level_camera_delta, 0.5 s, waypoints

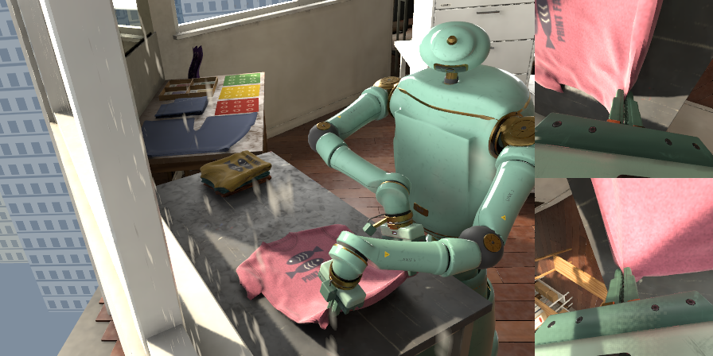R 300 786 933, 16 92 -35, -45 38 80, 3. L 90 785 810, -16 96 24, 44 29 -85, 4. Base. Camera 1676, -4 47 88, 100 8 0

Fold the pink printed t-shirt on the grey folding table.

R516544471512501503497 L515545472501500498497 B500500500
